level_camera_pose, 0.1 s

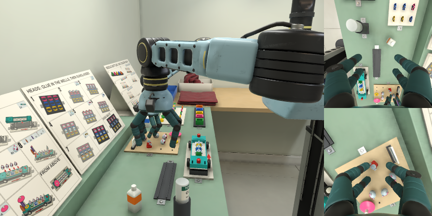R -68 381 932, -9 99 -12, -82 -1 57, 34, tips 18 -25 131, 19 25 131, -19 25 131, -19 -25 131. L -16 249 566, 0 100 0, -99 0 14, 69, tips 19 43 131, 19 -43 131, -19 -43 131, -19 43 131. Base. Camera 450, 0 28 96, 100 1 0
R483595483491599488418499557034t500500500i500500500m500500500r500500500 L496562391500600500401500514069t500500500i500500500m500500500r500500500 B500500500

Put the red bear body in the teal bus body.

R483595482486598487431500572034 L496562391500600500401500514070
